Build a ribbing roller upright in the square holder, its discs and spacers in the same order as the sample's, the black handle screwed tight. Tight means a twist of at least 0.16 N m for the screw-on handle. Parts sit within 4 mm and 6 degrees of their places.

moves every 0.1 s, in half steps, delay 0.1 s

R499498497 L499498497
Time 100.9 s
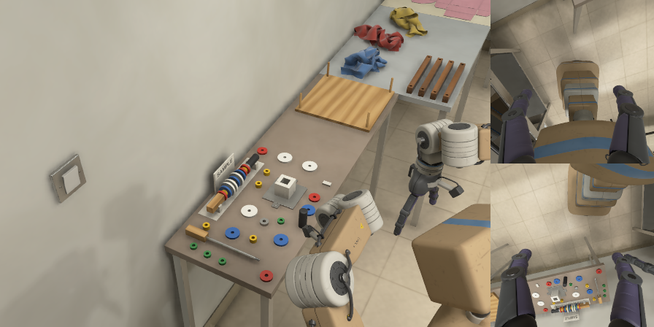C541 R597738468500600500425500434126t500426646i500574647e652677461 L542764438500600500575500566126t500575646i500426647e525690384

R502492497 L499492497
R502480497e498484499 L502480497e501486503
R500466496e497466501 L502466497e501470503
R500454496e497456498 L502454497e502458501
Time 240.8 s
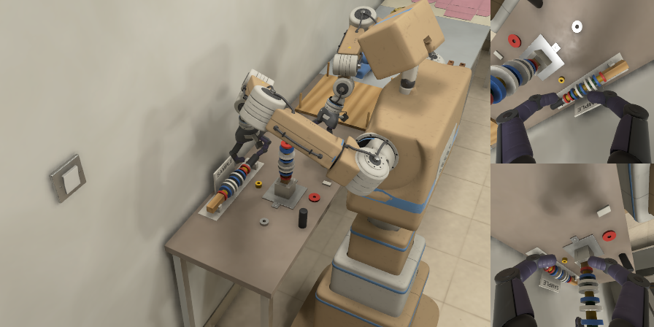C541 R555794610462591483541500409045t500469630i500530631e600708668 L499781577503599510410507458041t500530630i500472630e507693518

L528606565508480504500e517578561
L528600552507486502500
L523592540505492503500
L517572527504496502500
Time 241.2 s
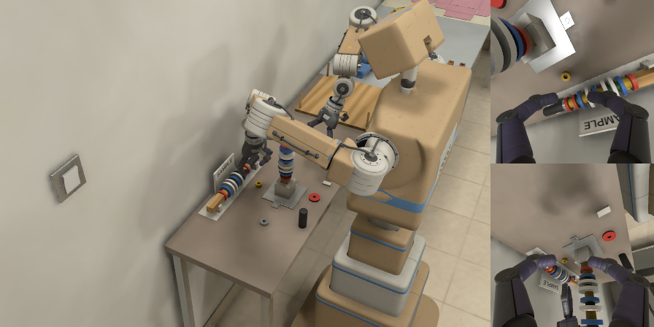C541 R555794610461591483542500409045t500469630i500530631e600708668 L503804590501599515417509445041t500530630i500472630e510710530

L514548517
L509530508
L507518505
L506510501501500502500
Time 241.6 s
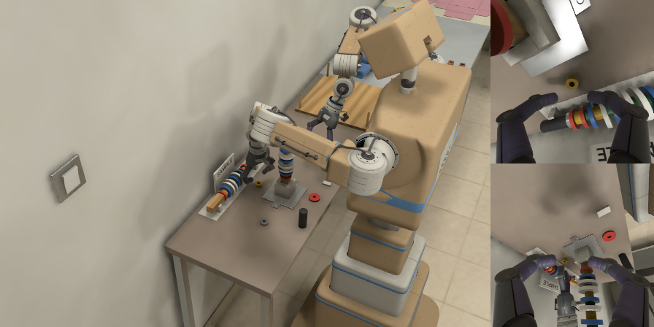C541 R555794610461591483542500409045t500469630i500530631e600708668 L506816595500599516418509444041t500530630i500472630e514720535

L504504499
hold
hold
hold
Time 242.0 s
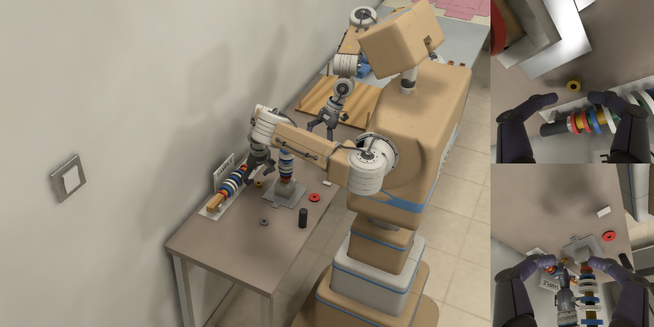C541 R555794610462591483542500409045t500469630i500530631e600708668 L506818596499599516418509444041t500530630i500472630e514721536

hold
L500514500t500494500i500505500
L500532500t500497499i500503499
L502538499t500496500i500504500
L500532497t500499499i500502499
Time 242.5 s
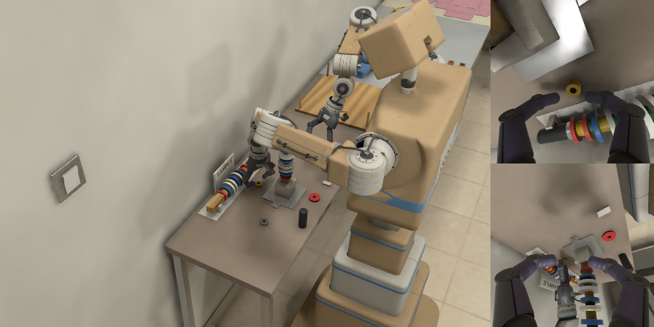C541 R555794610462591483541500409045t500469630i500530631e600708668 L506823596499599516418509444035t500526630i500475630e515724537

L502518496t500498500i500502500
L502504496t500500499i500503499
Lt500501501i500499501
Lt500499500i500503500
Lt500495501i500504501
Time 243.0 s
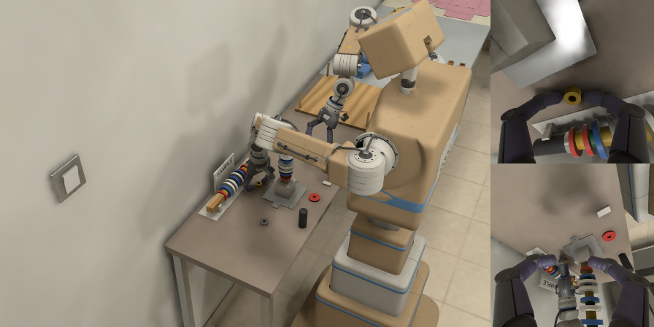C541 R555794610461591483542500409045t500469630i500530631e600708668 L506826596499599516418509444031t500525630i500477630e516728538

L503498495t500490500
L505498491t500496500i500504500
Lt500498500i500505500
Lt500503499i500502499
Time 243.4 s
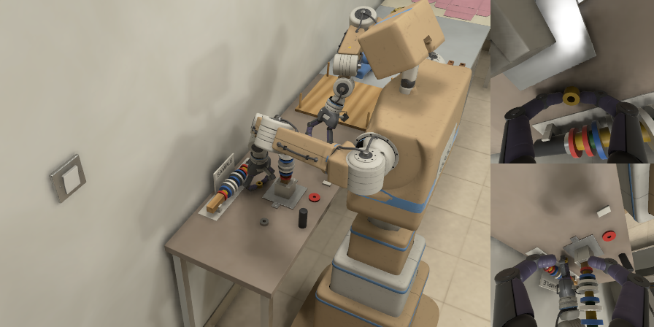C541 R555794610461591483542500409045t500469630i500530631e600708668 L506826595499599516418509444020t500518630i500481631e516728537

Lt500500499i500504498
Lt500496497i500507496
Li500508496
Lt500493498i500508497
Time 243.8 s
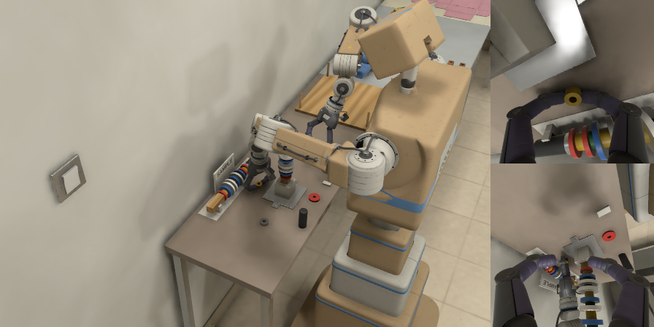C541 R555794610462591483542500409045t500469630i500530631e600708668 L506827595499599516418509444018t500519629i500484629e516728537

L503490497
L502482496
L499460493i500509497
L495436488500502500500
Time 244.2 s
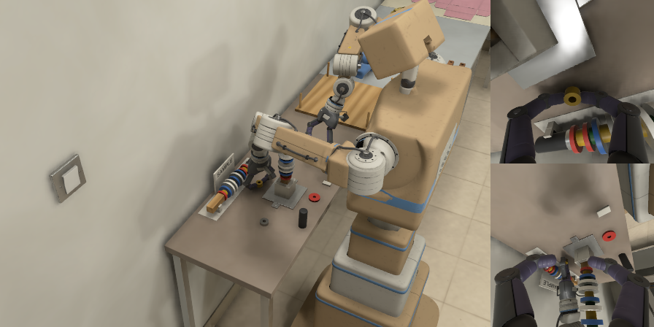C541 R555794610461591483542500409045t500469630i500530631e600708668 L507824595499599516418509444017t500518629i500484630e515726537

L486416470498506501500
L478404448498512501500
L472400435498516501500
L470398429497516503500
